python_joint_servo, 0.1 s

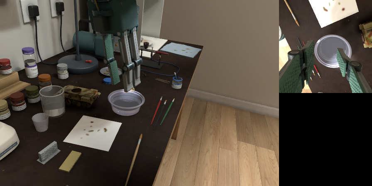R joints 52 40 138 -5 100 -80, 503 -637 123, -17 8 -98, 45 -88 -15, 52. Torso joints 181. Camera 717 -120 389, -41 -77 -48, -90 42 8
arm.servo_j([0.902, 0.689, 2.407, -0.080, 1.742, -1.393])
arm.gripper.move(0.052)
torso.move(0.181)

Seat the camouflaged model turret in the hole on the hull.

arm.servo_j([0.912, 0.772, 2.383, -0.193, 1.808, -1.627])
